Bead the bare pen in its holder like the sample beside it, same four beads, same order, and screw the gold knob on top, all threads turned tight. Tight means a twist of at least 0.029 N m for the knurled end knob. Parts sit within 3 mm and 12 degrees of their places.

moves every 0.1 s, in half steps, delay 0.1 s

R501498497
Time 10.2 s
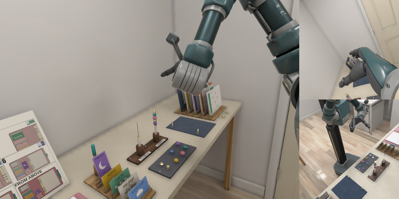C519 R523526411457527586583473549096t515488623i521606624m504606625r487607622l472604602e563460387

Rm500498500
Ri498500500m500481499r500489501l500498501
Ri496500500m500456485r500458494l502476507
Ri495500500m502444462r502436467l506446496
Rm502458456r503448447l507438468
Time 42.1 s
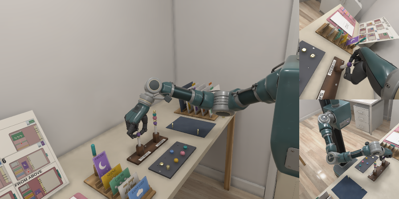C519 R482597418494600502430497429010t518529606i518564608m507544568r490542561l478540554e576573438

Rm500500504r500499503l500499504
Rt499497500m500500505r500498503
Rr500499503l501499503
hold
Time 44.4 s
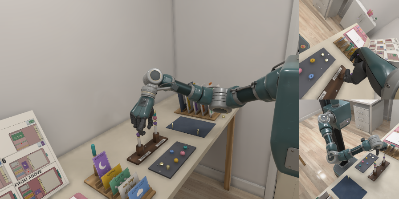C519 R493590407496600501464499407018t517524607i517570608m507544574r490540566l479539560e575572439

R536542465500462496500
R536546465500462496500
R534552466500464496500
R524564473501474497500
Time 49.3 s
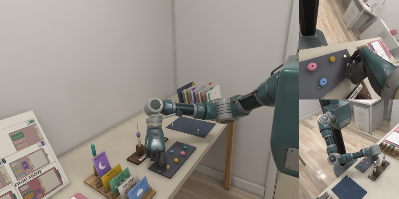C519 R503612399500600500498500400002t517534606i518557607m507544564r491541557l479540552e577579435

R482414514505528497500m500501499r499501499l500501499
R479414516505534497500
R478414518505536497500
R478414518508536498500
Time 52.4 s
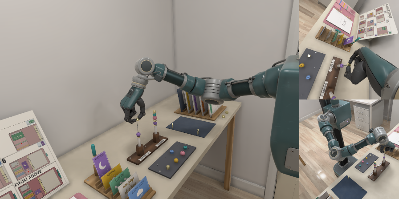C519 R482580418513598511424517438002t518534607i519557607m507545563r490543556l478541551e566560440

R499504498
R499504498
R499504498
hold
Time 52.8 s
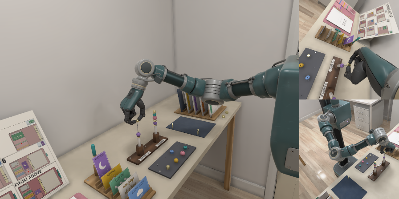C519 R482581418513598511423517438002t518534607i519557607m507545563r490543556l478541551e566560440

R500502496
R500502496
R501502497
hold
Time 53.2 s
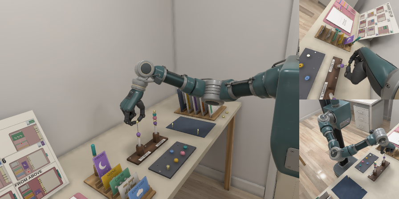C519 R482581418513598511424517438002t518534607i519557607m507545563r490543556l478541551e566560440

hold
hold
R501504497
R503508496
R503514496
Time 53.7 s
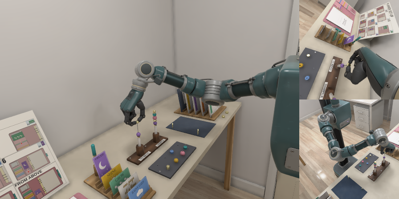C519 R482582418513598511423517438002t518534607i519557607m507545563r490543556l478541551e566561440

R501518497
R499522498
R499526498
R501528497
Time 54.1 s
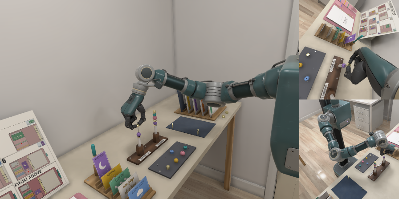C519 R482587418513598511423517438002t518534607i519557607m507545563r490543556l478541551e567563439

R501528497
R501520497
R501514497
R501506497
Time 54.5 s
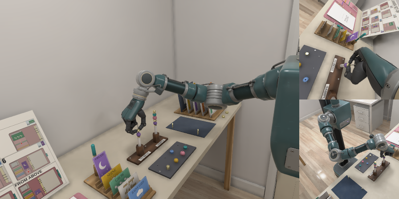C519 R482592418513598511423517438002t518534607i519557607m507545563r490543556l478541551e568566439

R501504497
hold
hold
hold
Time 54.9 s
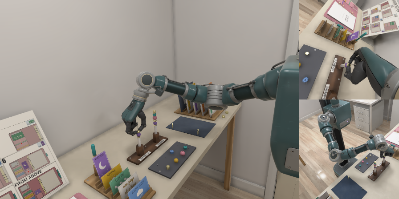C519 R482592418513598511423517438002t518534607i519557607m507545563r490543556l478541551e569566439

Rt500506497i501495498
Rt500501500i500499500
Rt500499500i500501500
Rt500498500i500502500
Rt500497501i500502500
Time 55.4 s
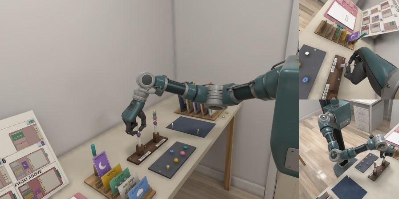C519 R482592418513598511423517438004t518533607i518558608m507545563r490543556l478541551e569566439

Rt500496501i499503500
Rt500493500i499509500m500499504r500499504l500499503
Rt499493500i498510500m500499506
Ri499507500m500500506r500498507l501498506
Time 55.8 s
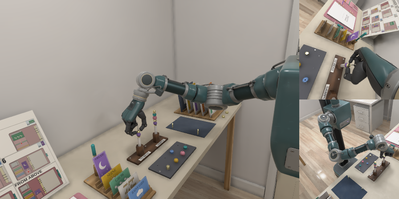C519 R482592418513598511423517438013t518527607i518565608m507544565r490542557l478541552e569566439

Rt499498499m500500506r500499504l500499504
Ri500501500m500500505l500500503
Rm500499504r500500502l500500502
Rr500500502
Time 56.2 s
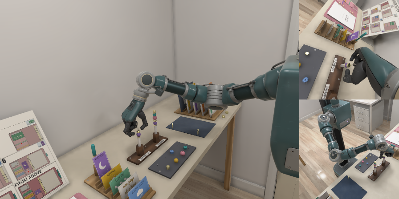C519 R482592418513598511423517438018t517523607i517570608m507544572r490541562l478540557e569566439

Rr500500502
Rm499500501r500500502l501500501
Rl501500501
hold
R501490497l500500501
R501474497
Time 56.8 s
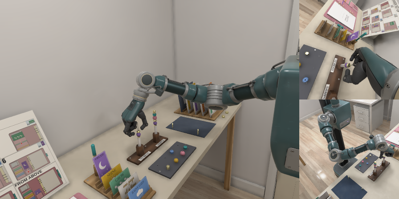C519 R482592418513598511423517438018t517523606i517570608m506543574r490541566l479539559e568566439

R501456497
R500440496
R506442494501502502500
R520456494502504504500e512482514
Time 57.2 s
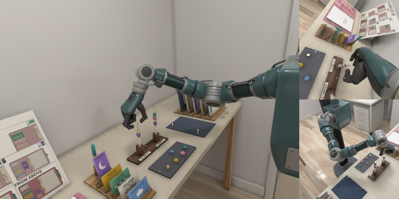C519 R482581418513599511423517438018t517523606i517570608m506543574r490541566l478539560e567561440

R542484494504508507500
R565514490508514511500
R586538488510518515500
R599546486512520518500
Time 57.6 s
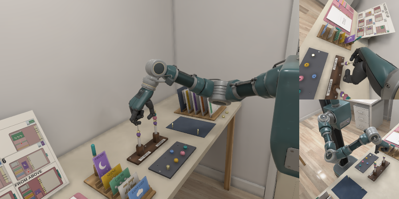C519 R495583417506599516417514447018t517523606i517570608m506543574r490541566l478539560e581565445

R605548485513522520500
R606550482513522520500
R600556483512520518500
R587564485508516516500
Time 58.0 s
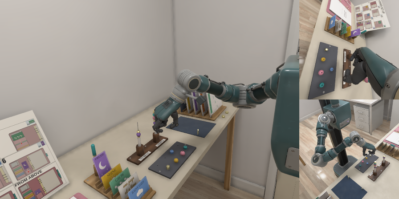C519 R516593415495597525408505462018t517523606i517570608m506543574r490541566l478539560e610571446

R568574487507512512500
R543580491506508508500
R521572493
R507550496501502502500
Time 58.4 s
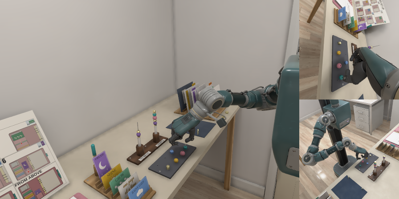C519 R526609413490595529405500468018t517523606i517570608m506543574r490541566l478539560e627574442

R502528499
R501512497
R501504497
hold
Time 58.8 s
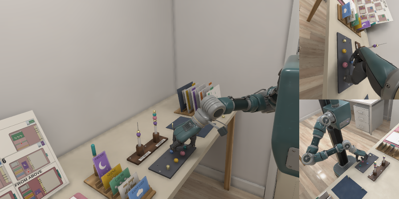C519 R527613413490595529405500469018t517523606i517570608m506543574r490541566l478539560e628575441

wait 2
R499512498
R500524500
R499528498
R501524497
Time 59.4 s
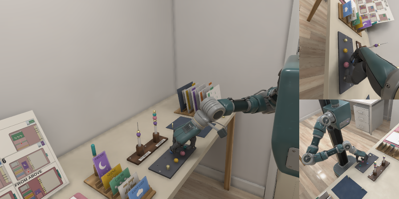C519 R526616414490595529405500469018t517523606i517570608m506543574r490541566l478539560e629576440

R501516497
R499508498
hold
R501502497
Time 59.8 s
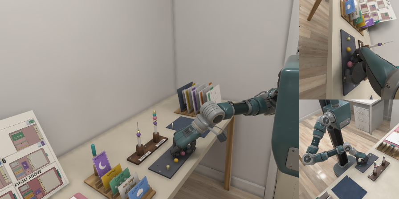C519 R526619414490595529405499469018t517523606i517570607m506543574r490541566l478539560e629577439

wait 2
Rt501505500i501496500
hold
Ri500496500
Ri500496501
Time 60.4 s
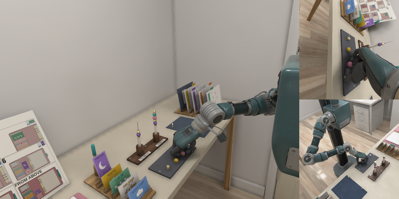C519 R526619413490595529405500469012t517528606i518566607m506543574r490541566l478539560e629577439

Rt500502500i500496501
Ri500496500
Rt500503500i501495500
Rt500503500
Rt500503500i500500501
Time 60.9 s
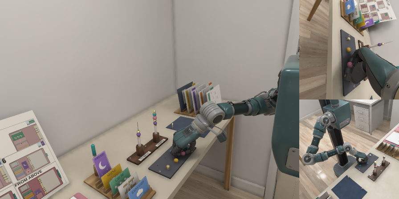C519 R526619413490595529405499469007t517530606i518562607m506543574r490541566l478539560e629577439

Rt500500499i500499500
Rt500502498i500497498m501500498r500500498l501500498
Rm501500497r500500497
Rt501503499i501496499m500500497l501500497
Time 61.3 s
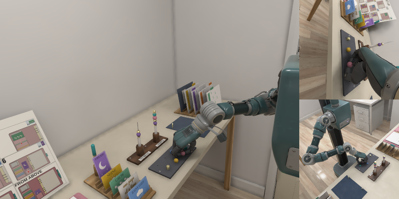C519 R526619413490595529405499469006t517531606i518562607m506543573r490541565l479539559e629577439

Rm500500497r500500497
Rm500500497r500500497l500500498
Ri500496499m500500497l500500498
Rm500500497r500500497l500500498
